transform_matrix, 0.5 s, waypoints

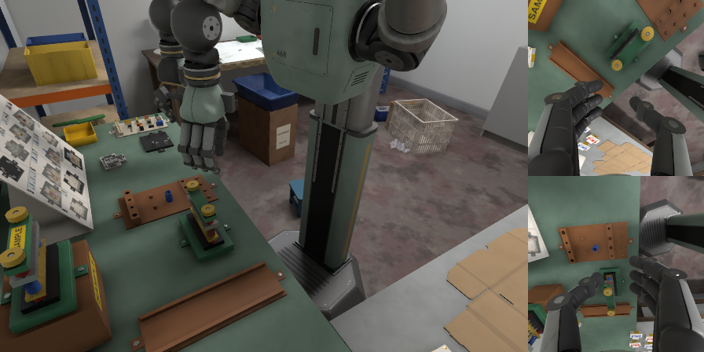R 402 -141 255, 0 0 -100, -98 22 0, 39, tips 0 -29 145, 23 28 147, 0 28 147, -23 28 147. L 479 108 275, 0 1 -100, -88 -47 -1, 39, tips 0 29 145, 23 -28 147, 0 -28 147, -23 -28 147. Base. Camera 750 564 600, -54 -61 -58, -75 66 0
right matrix: -0.215 -0.977 0.000 0.402 -0.977 0.215 0.001 -0.141 -0.001 0.000 -1.000 0.255; gripper: 0.039; thumb: 0.000 -0.029 0.145; index: 0.023 0.028 0.147; middle: 0.000 0.028 0.147; ring: -0.023 0.028 0.147
left matrix: 0.467 -0.884 -0.001 0.479 -0.884 -0.467 0.012 0.108 -0.011 -0.005 -1.000 0.275; gripper: 0.039; thumb: 0.000 0.029 0.145; index: 0.023 -0.028 0.147; middle: 0.000 -0.028 0.147; ring: -0.023 -0.028 0.147
base: 0.000 0.000 0.000

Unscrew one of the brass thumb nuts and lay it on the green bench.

right matrix: -0.215 -0.977 0.002 0.422 -0.977 0.215 -0.005 -0.145 0.005 -0.003 -1.000 0.184; index: 0.023 0.027 0.147; middle: 0.000 0.027 0.147; ring: -0.023 0.027 0.147
left matrix: 0.468 -0.884 -0.001 0.488 -0.884 -0.468 0.012 0.083 -0.011 -0.005 -1.000 0.185; gripper: 0.040; thumb: 0.000 0.030 0.145
